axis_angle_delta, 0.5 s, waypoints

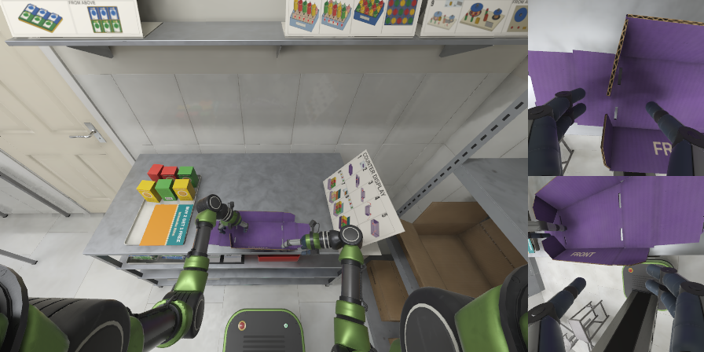R 385 -127 946, 10 49 -86, -1 -87 -50, 84, tips 0 -51 146, 12 50 147, -12 49 146. L 494 140 877, 0 0 -100, -3 -100 0, 84, tips 0 51 146, 12 -50 147, -12 -50 147. Base. Head 0 50. Camera 108 -1 1748, 64 0 -77, 0 -100 0

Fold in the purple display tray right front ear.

right position: -1.9 0.0 -4.2; rotation: 0.99 -0.12 -0.07 4.4; gripper: 8.4; thumb: 0.0 0.0 0.0; index: 0.0 0.1 0.0; middle: 0.0 0.1 0.0
left position: 0.0 0.0 -0.1; rotation: -0.89 0.44 -0.10 0.1; gripper: 8.4; thumb: 0.0 0.0 0.0; index: 0.0 0.0 0.0; middle: 0.0 0.0 0.0
base: 0.0 0.0 0.0
